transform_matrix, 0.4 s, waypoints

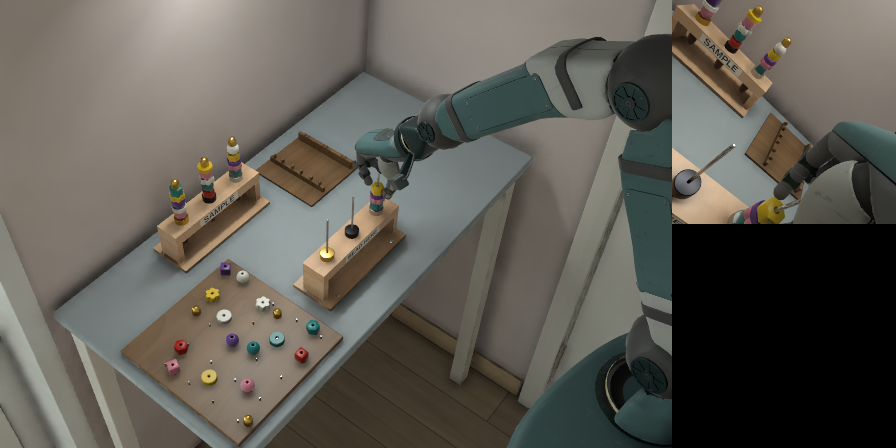R 583 -2 135, 1 -8 -100, 100 8 0, 14, tips 15 27 125, 16 68 126, 6 44 67. Base. Camera -91 673 1090, 51 -44 -74, -64 -76 2
matrix: -0.080 0.997 0.008 0.583 0.994 0.081 -0.080 -0.002 -0.080 0.002 -0.997 0.135; gripper: 0.014; thumb: 0.015 0.027 0.125; index: 0.016 0.068 0.126; middle: 0.006 0.044 0.067
base: 0.000 0.000 0.000

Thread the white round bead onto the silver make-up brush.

matrix: -0.079 0.997 0.008 0.583 0.993 0.080 -0.082 -0.002 -0.082 0.002 -0.997 0.137; gripper: 0.015; thumb: 0.015 0.026 0.125; index: 0.015 0.067 0.126; middle: 0.006 0.044 0.073
